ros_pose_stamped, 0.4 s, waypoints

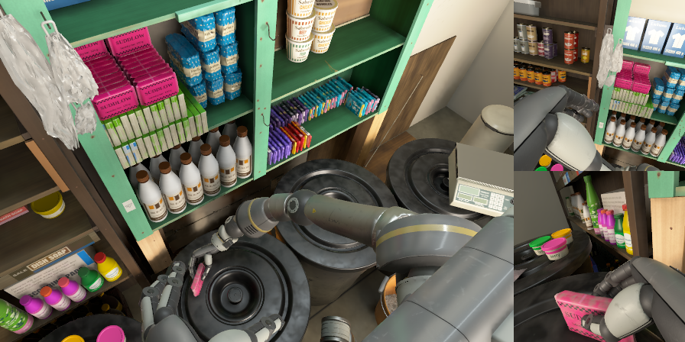R 651 -230 680, -3 82 -58, 100 5 2, 13, tips 14 26 104, 18 52 105, 3 50 105, -11 48 102, -23 47 92. L 448 48 1462, -15 -74 -66, -97 23 -5, 81, tips 13 10 103, 18 -89 104, 3 -89 105, -11 -90 102, -24 -88 86. Camera 405 136 1772, 10 -60 -79, -98 -19 2
right_pose: {position: {x: 0.6506, y: -0.2296, z: 0.6804}, orientation: {x: -0.609, y: -0.646, z: -0.322, w: 0.327}}
right_gripper: {position: 0.0129}
right_thumb: {thumb_x: 0.0139, thumb_y: 0.0255, thumb_z: 0.1043}
right_index: {index_x: 0.0181, index_y: 0.0516, index_z: 0.1053}
right_middle: {middle_x: 0.0031, middle_y: 0.0504, middle_z: 0.1048}
right_ring: {ring_x: -0.0108, ring_y: 0.0484, ring_z: 0.1023}
right_little: {little_x: -0.0230, little_y: 0.0467, little_z: 0.0917}
left_pose: {position: {x: 0.4477, y: 0.0475, z: 1.4622}, orientation: {x: 0.557, y: -0.722, z: 0.271, w: 0.310}}
left_gripper: {position: 0.0806}
left_thumb: {thumb_x: 0.0126, thumb_y: 0.0103, thumb_z: 0.1033}
left_index: {index_x: 0.0178, index_y: -0.0890, index_z: 0.1043}
left_middle: {middle_x: 0.0033, middle_y: -0.0895, middle_z: 0.1053}
left_ring: {ring_x: -0.0106, ring_y: -0.0901, ring_z: 0.1021}
left_little: {little_x: -0.0236, little_y: -0.0879, little_z: 0.0857}

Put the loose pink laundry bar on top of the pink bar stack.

right_pose: {position: {x: 0.6511, y: -0.2305, z: 0.6996}, orientation: {x: -0.609, y: -0.646, z: -0.322, w: 0.328}}
right_gripper: {position: 0.0000}
right_thumb: {thumb_x: 0.0130, thumb_y: 0.0546, thumb_z: 0.0913}
right_index: {index_x: 0.0171, index_y: 0.0356, index_z: 0.0993}
right_middle: {middle_x: 0.0039, middle_y: 0.0435, middle_z: 0.1018}
right_ring: {ring_x: -0.0099, ring_y: 0.0454, ring_z: 0.1013}
right_little: {little_x: -0.0232, little_y: 0.0459, little_z: 0.0918}
left_pose: {position: {x: 0.4478, y: 0.0475, z: 1.4623}, orientation: {x: 0.557, y: -0.722, z: 0.271, w: 0.310}}
